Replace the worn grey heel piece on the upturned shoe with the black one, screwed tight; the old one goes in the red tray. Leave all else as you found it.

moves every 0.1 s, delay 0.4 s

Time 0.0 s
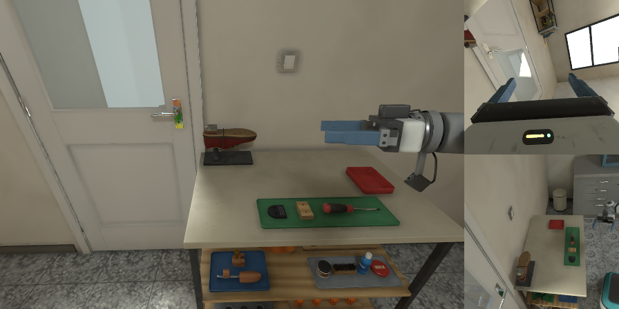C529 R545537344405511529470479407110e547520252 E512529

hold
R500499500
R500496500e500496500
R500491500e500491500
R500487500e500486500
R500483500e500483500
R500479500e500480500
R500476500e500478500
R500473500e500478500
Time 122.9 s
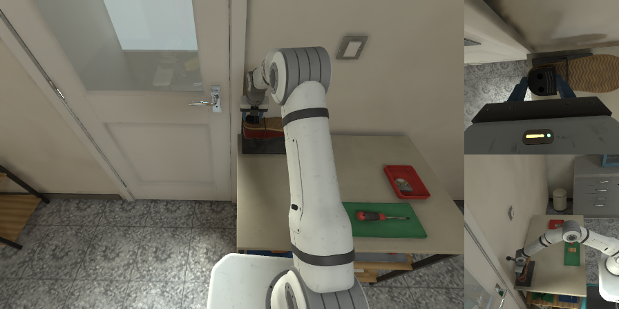C551 R524660436500596528600500499058e534553343 E505550

hold
hold
hold
hold
R500500500
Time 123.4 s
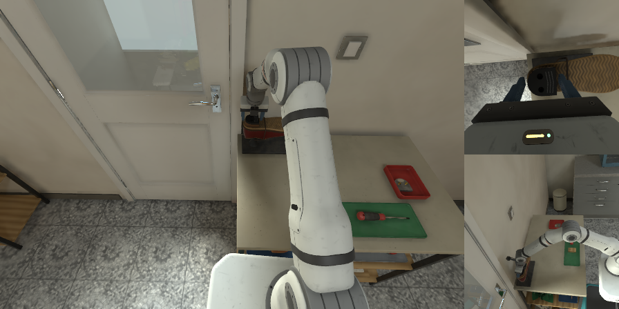C551 R524660437500596528600500499070e534553343 E505550

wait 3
R502489498
R508479494499502501481
R522474483499507502500
R537478473498511503465
R547484468497514503500
R550490469497515504460
R552497471497516503460
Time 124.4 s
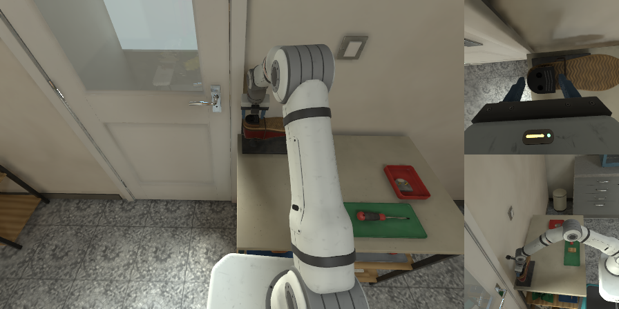C551 R527654435500596527600501497070e537548339 E505550

R554502474497516503460
R556507476497516503460
R556510478497516503468
R556512478497516503500
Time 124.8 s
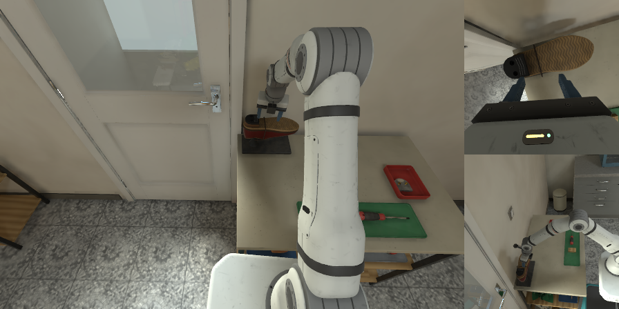C551 R546649423500597524597506477063e546539331 E505550

R556514479497515502500
R556515480497515502500
R555515481497516502500
R555515482497516502500
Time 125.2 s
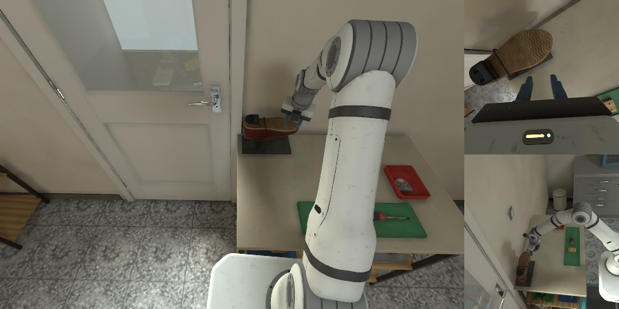C551 R568652413500598520589509456027e557538329 E505550

R555516482497515502500
R556517482497515502500
R556517482497516502500
R555517482498516502500
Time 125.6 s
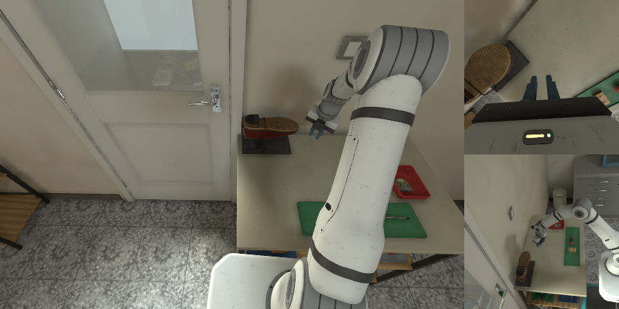C551 R592658405501599516577510437018e569541329 E505550

R555517483498515502500
R555518483497515502500
R555518483497515501500
R555518483497516500500
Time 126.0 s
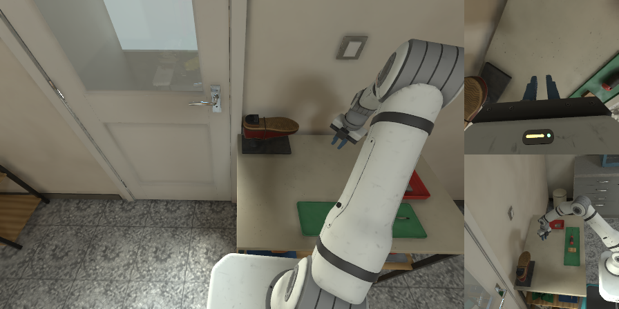C551 R615665398500599511560509421018e582548329 E505550

R555517483497516500500
R556518483497515501500
R556518483498515501500
R556518483498516500500
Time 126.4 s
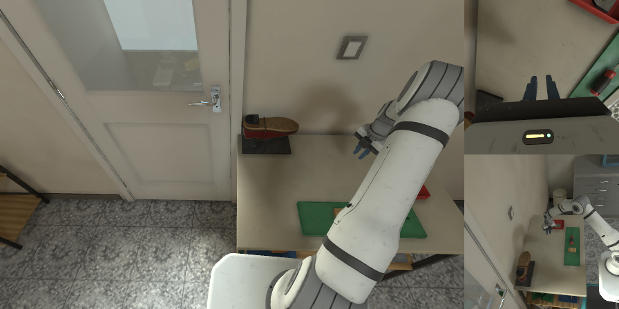C551 R637672391500600508542507409018e596558328 E505550

R555518483497515499500
R552519484497514500500
R547520485498513500500
R532521489499509499500
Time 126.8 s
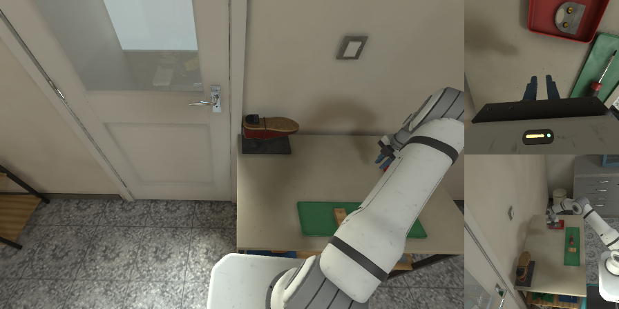C551 R661680385499600504521504402018e609571326 E505550

R516520495499505499500
R505513499
hold
hold
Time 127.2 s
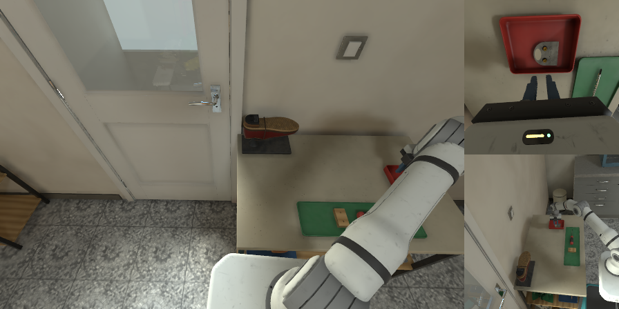C551 R681688378499600501501501400018e619588324 E505550

hold
hold
hold
R500507500
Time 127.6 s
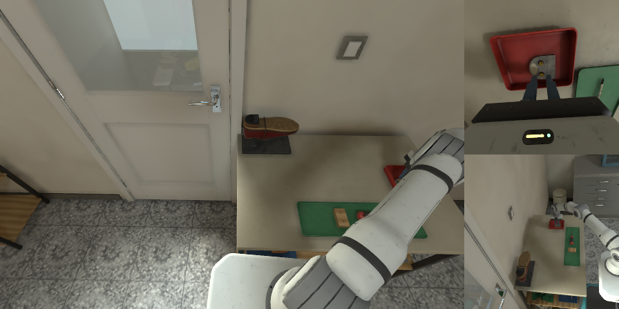C551 R684692378500600500498500400018e620592325 E505550

R500514500
R500517500
R500513500
R500508500
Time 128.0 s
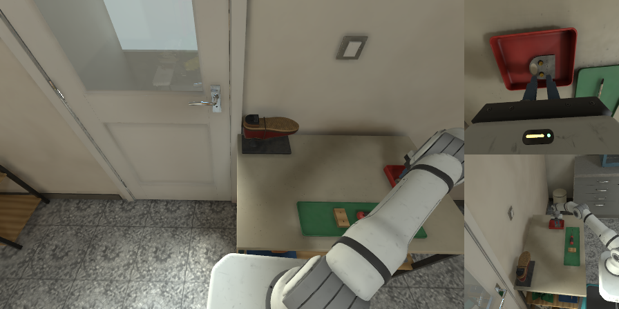C551 R684693378500600500498500400018e620593325 E505550

hold
hold
R500499500500500500497
hold
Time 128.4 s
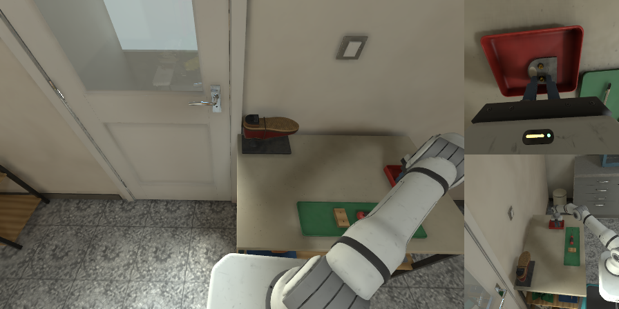C551 R684699378500600500498500400018e621597325 E505550

hold
R500500499500500500497
hold
R500500500500500500497
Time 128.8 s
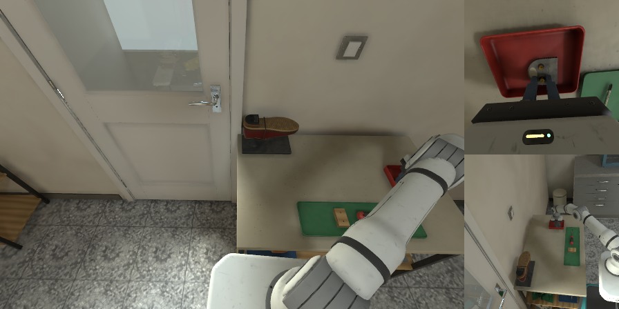C551 R684698378500600500498500400015e621597325 E505550

hold
R499500500500500500497
hold
hold
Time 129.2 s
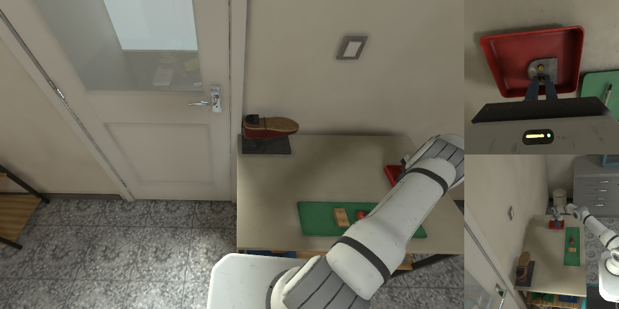C551 R684699378500600500498500400009e621597325 E505550

hold
hold
R501494500
R499487500
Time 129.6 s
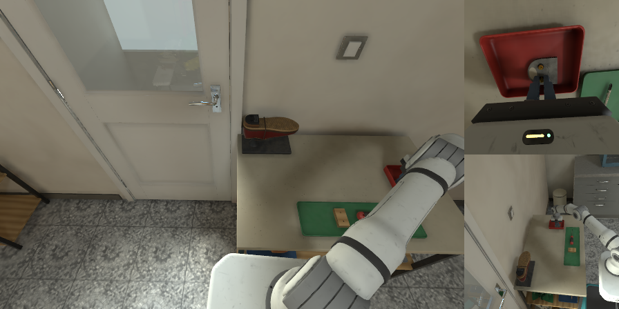C551 R684699378500600500498500400008e621597325 E505550

R494478502500498500500
R484472505500496500500
R468471511500491500500
R454475515500487500500
R446478517500485500500
R445479517500485500500
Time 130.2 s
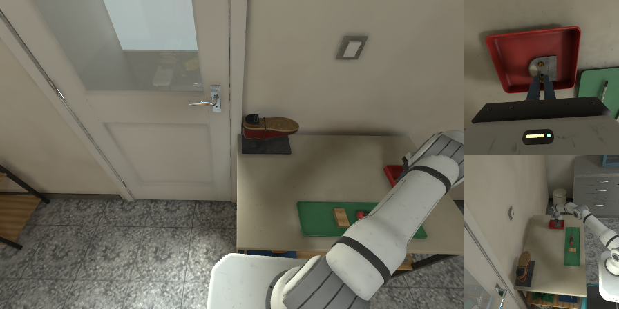C551 R682693378500600500500500400008e618589325 E505550

R444480517500485501500
R444480517500485501500
R445480518500485501500
R445480517500485500500
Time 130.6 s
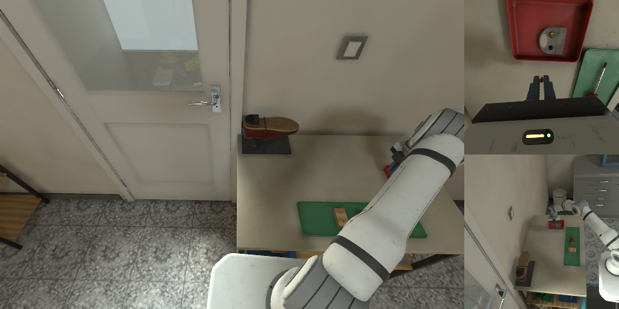C551 R663682384501600500518500402008e607571328 E505550

R445480517500485500500
R445480518500485501500
R445480518500484501500
R445480517500484501500
